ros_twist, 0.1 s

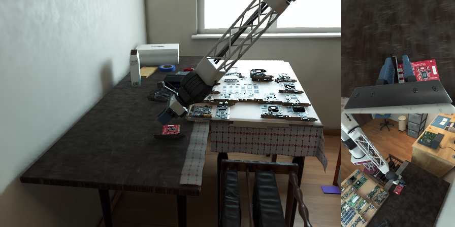R 681 591 81, 43 56 -70, 79 -61 0, 23. Camera -292 1214 595, 76 -52 -39, -58 -82 -4

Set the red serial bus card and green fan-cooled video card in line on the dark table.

twist: {linear: {x: 0.004, y: 0.059, z: -0.068}, angular: {x: 0.00, y: 0.00, z: 0.00}}
gripper: {position: 0.023}
